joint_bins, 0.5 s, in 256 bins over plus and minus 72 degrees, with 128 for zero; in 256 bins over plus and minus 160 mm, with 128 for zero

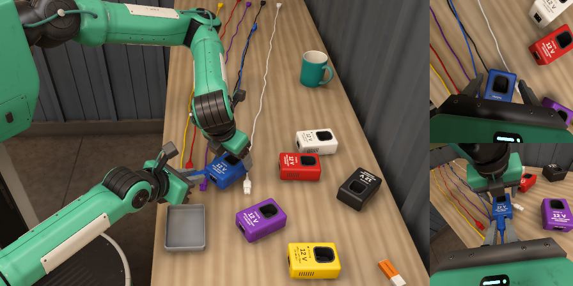R joints 67 0 -92 92 -117 29 5, 445 319 89, 0 86 -50, 100 0 -1, 18. L joints 32 68 -42 122 -126 107 131, 449 452 60, 0 37 -93, 100 0 0, 80. Torso joints 653. Camera 928 -131 795, -50 54 -68, 73 68 0

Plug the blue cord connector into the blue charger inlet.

128 130 128 131 128 128 128 0 128 126 125 128 123 130 128 186 128
